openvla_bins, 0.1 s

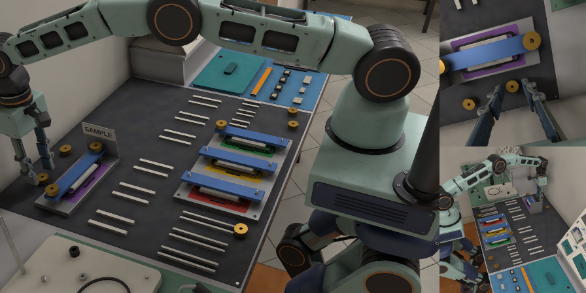R -407 50 996, 0 79 61, -37 57 -73, 41. Base. Camera 1477, 0 -79 -62

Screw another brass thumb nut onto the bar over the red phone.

128 131 130 128 128 128 76 128 128 128
